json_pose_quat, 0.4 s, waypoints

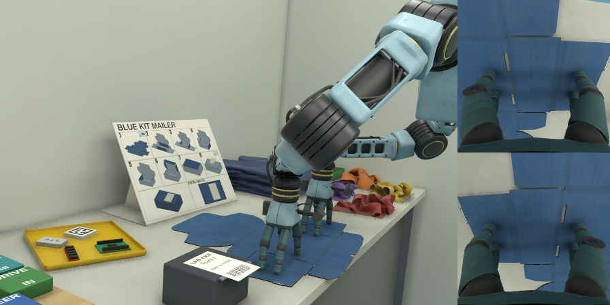R 402 -71 15, 1 0 -100, -23 97 0, 112, tips 19 -66 131, 19 68 130, -19 67 130, -19 -66 131. L 331 219 14, 0 0 -100, -23 97 0, 112, tips 19 68 130, 19 -67 131, -19 -67 131, -19 69 130. Base. Camera -198 1068 392, 63 -76 -15, -76 -64 6
{"right": {"position": [0.402, -0.071, 0.015], "rotation": [0.005, -0.114, 0.994, 0.000], "gripper": 0.112, "thumb": [0.019, -0.066, 0.131], "index": [0.019, 0.068, 0.130], "middle": [-0.019, 0.067, 0.130], "ring": [-0.019, -0.066, 0.131]}, "left": {"position": [0.331, 0.219, 0.014], "rotation": [0.000, 0.114, -0.993, 0.002], "gripper": 0.112, "thumb": [0.019, 0.068, 0.130], "index": [0.019, -0.067, 0.131], "middle": [-0.019, -0.067, 0.131], "ring": [-0.019, 0.069, 0.130]}, "base": [0.000, 0.000, 0.000]}

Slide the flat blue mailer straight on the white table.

{"right": {"position": [0.403, -0.099, 0.011], "rotation": [0.002, -0.065, 0.998, 0.002], "index": [0.019, 0.066, 0.131], "middle": [-0.019, 0.066, 0.131]}, "left": {"position": [0.362, 0.198, 0.010], "rotation": [0.000, 0.066, -0.998, -0.001], "gripper": 0.104, "thumb": [0.018, 0.064, 0.132], "index": [0.019, -0.066, 0.131], "middle": [-0.019, -0.066, 0.131], "ring": [-0.019, 0.064, 0.132]}, "base": [0.000, 0.000, -0.001]}
